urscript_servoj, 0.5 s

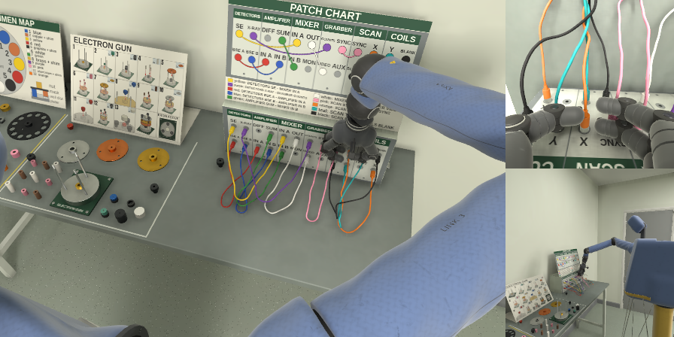R joints 107 45 -120 98 -61 -2 51, 866 -338 979, 26 1 -97, 0 100 1, 13, tips 0 -18 157, 15 17 160, -15 18 160. Torso joints 753. Base. Camera 24 -310 1843, 63 19 -75, 29 -96 0
servoj([1.8673, 0.7936, -2.0980, 1.7076, -1.0631, -0.0356, 0.8975])
rq_move(233)
set_thumb([0.000, -0.018, 0.157])
set_index([0.015, 0.017, 0.160])
set_middle([-0.015, 0.018, 0.160])
set_torso([0.753])
set_base([0.000, 0.000, 0.0000])

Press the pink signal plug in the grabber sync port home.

servoj([1.9222, 0.8246, -2.1042, 1.7680, -1.0928, -0.0203, 0.9174])
rq_move(231)
set_thumb([0.000, -0.019, 0.158])
set_middle([-0.015, 0.018, 0.161])
set_torso([0.751])
set_base([0.000, 0.000, 0.0011])
